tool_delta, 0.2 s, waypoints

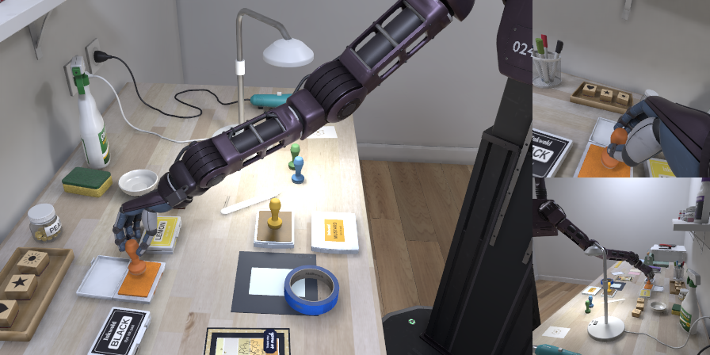R -231 582 632, -22 90 -37, -94 -10 32, 18, tips 13 25 104, 18 55 105, 3 55 105, -10 49 103, -23 51 92. Camera 672, 0 57 82, 100 0 0

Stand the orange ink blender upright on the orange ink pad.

R493496513500500500485t500506498i500497499m500497499r500500500l500500500
